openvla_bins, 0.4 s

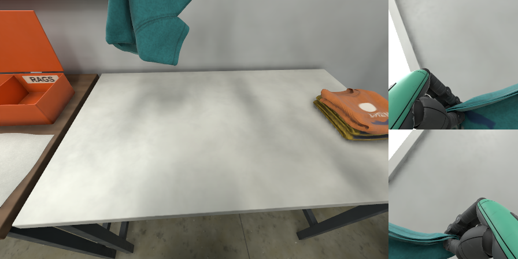R 126 -372 246, -28 -22 93, -7 -96 -25, 0, tips 16 39 125, 22 53 126, 4 49 126, -13 47 121, -27 49 110. L -117 -359 263, 33 -22 92, -2 97 24, 0, tips 17 -35 125, 23 -50 125, 4 -50 126, -13 -47 122, -28 -49 109. Base. Head -4 36. Camera 422, 1 -67 -74

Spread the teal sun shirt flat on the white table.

135 130 126 123 116 120 0 128 128 128 128 128 128 128 128 128 128 128 128 128 128 128 130 119 113 127 123 147 0 128 127 128 128 128 128 128 128 128 128 128 128 128 128 128 128 128 128 128 128
